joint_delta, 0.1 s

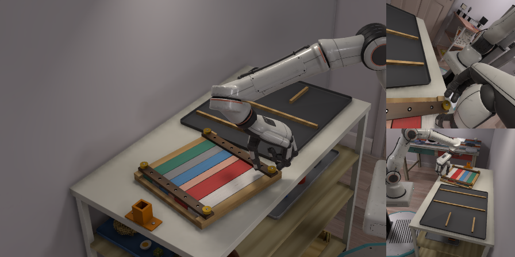R joints -26 25 88 -51 132 128, 473 164 69, -1 -1 -100, -87 -50 1, 43, tips 27 27 178, 33 93 177, 9 90 176, -14 57 93, -30 55 84. Torso joints 378. Base. Camera 139 1529 1132, 33 -77 -55, -93 -37 -4

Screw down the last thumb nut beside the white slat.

R490488509486491479491t495512498i500501501m500504502r500500500l500500500 B500500500
